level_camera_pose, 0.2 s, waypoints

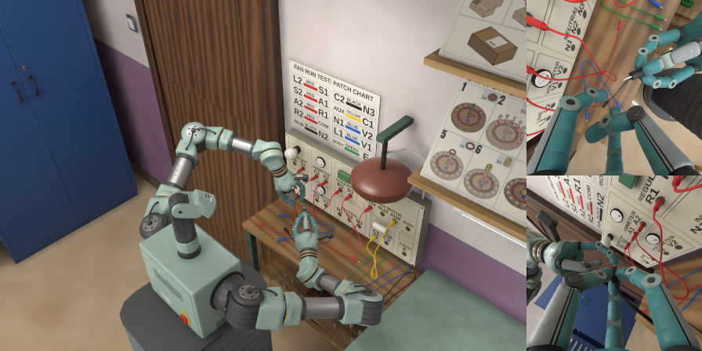R 60 1328 1388, -1 -22 98, 0 98 22, 6, tips 0 -11 145, 9 6 146, -9 5 146. L 33 1315 1453, 35 93 -7, 8 -10 -99, 29, tips 0 -28 102, 17 -10 147, -17 -9 146. Base. Camera 1551, -4 63 78, 100 7 0
R515832597499478598500598522006t500500500i500500500m500500500 L508829613535593493508490401029t500500500i500500500m500500500 B500500500

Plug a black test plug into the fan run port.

R522821586500473596500596527016t500521487i473484479m526484479 L507829613532595497520490403029
